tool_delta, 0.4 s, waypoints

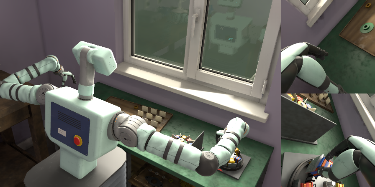R 401 909 1105, 1 100 0, -23 0 97, 8, tips 13 25 104, 13 54 105, 5 38 53. L -429 812 1550, 0 100 0, -58 0 -82, 81, tips 13 10 103, 18 -89 104, 3 -90 105. Base. Camera 1782, 1 49 87, 100 -1 0

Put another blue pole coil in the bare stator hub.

R501499508499498500492t503525489i505476489m500500501 L500500500500500500500 B500501500
